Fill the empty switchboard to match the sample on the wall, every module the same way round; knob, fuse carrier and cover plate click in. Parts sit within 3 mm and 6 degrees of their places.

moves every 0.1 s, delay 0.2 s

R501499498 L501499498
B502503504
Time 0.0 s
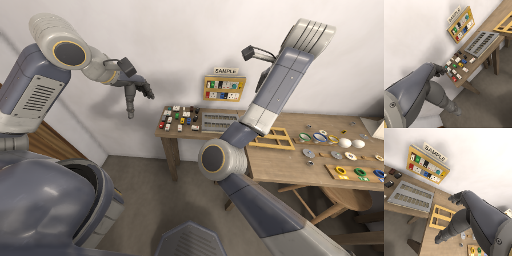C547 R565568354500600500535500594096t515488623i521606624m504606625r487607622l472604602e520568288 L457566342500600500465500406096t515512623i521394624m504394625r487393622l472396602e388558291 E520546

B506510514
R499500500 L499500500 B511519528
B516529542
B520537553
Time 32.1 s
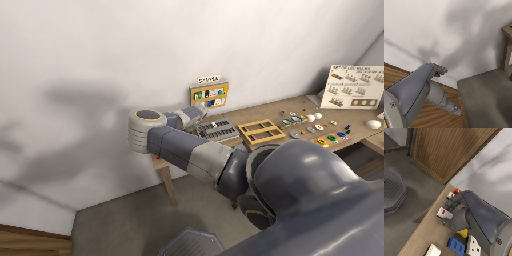C545 R485639351500600500409500458017t515531624i524564625m507563626r491540561l480539555e473558307 L384567257500600500557500418096t515512623i521394624m504394625r487393622l472396602e387559172 E465545

R501482500e500489499
R501476500e500485498
R504474502500500501500t502517495r500501499l500501499e502485501
R513478511e508489511
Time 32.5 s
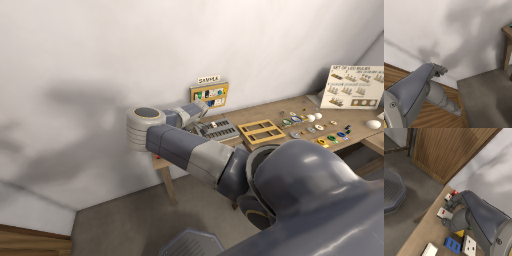C545 R485634351500600500409500458017t515531624i524564625m506563625r490541557l479539552e473556307 L384567257500600500557500418096t515512623i521394624m504394625r487393622l472396602e387559171 E465545

R522483521500501502500
R530489529500502503500r500501499l500501499e523498532
R534494533500502504500e532493538
R536497534500501504500e537497539
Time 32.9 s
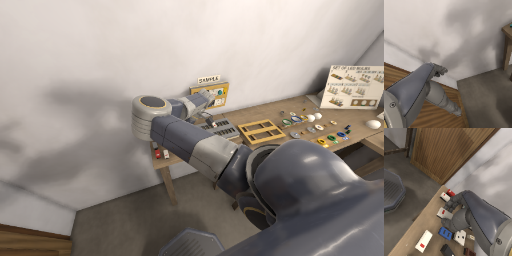C545 R492625358498600500409498459017t515531624i524564625m506563625r490541557l478540552e476551311 L385567257500600500557500418096t515512623i521394624m504394625r487393622l472396602e387559172 E465545

R536498534501501504500e538502535
R536498534501502504500
R536497534501502503500
R535498533501502503500
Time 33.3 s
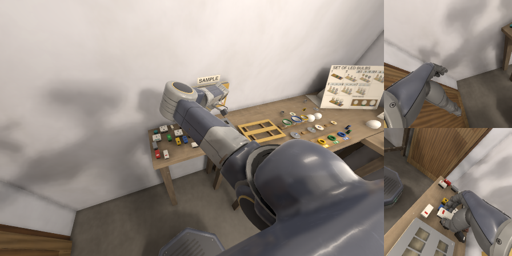C545 R507623373492600501408493461017t515531624i524564625m506563625r490542556l478541551e492549328 L384567257500600500557500418096t515512623i521394624m504394625r487393622l472396602e387559171 E465545

R532499531501502503500e544507521
R527501526501501503500
R522504520501501502500
R513510512501501501500
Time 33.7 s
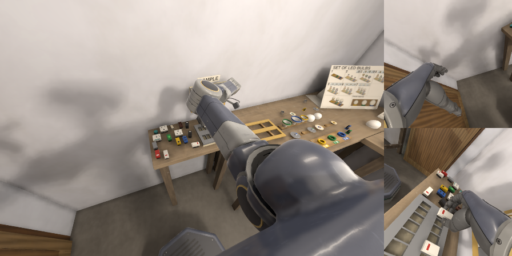C545 R521623388487599501408489464017t515531624i524564625m506563625r490542556l478541551e511554339 L384567257500600500557500418096t515512623i521394624m504394625r487393622l472396602e387559171 E465545

R505514505
R501513501
R500509499
R501504499
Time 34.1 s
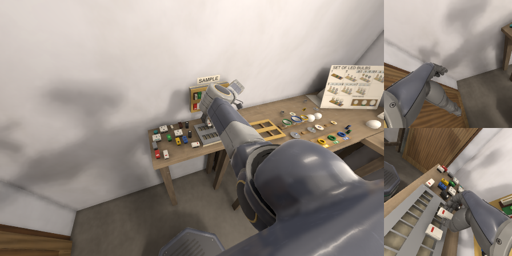C545 R526628393486599502407487464017t515531624i524564625m506563625r490542556l478541551e521559342 L384567257500600500557500418096t515512623i521394624m504394625r487393622l472396602e386559171 E465545

hold
hold
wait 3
R499499498
hold
